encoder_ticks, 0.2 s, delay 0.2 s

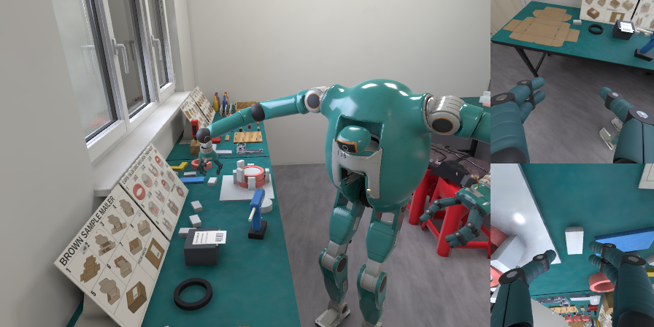R joints 13 75 -12 70 64 -90 41, 283 -693 79, -26 -21 -94, 61 -79 1, 49, tips 0 -34 146, 12 33 146, -12 33 147. L joints -19 73 27 125 94 -48 71, 393 367 268, 63 -46 -63, -58 -81 1, 83, tips 0 50 145, 12 -49 147, -12 -49 147. Torso joints 481. Base. Camera 1224 526 761, -64 -66 -39, -70 71 -4
2199,2906,1908,2839,2772,1028,2512,49,0,-34,146,12,33,146,-12,33,147,1833,2878,2356,3471,3116,1498,2856,83,0,50,145,12,-49,147,-12,-49,147,481,0,0,2048

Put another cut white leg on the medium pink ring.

2198,2903,1907,2833,2768,1036,2508,50,0,-34,146,12,33,146,-12,33,147,1834,2878,2356,3471,3116,1498,2855,83,0,50,146,12,-50,147,-12,-50,147,481,0,0,2048
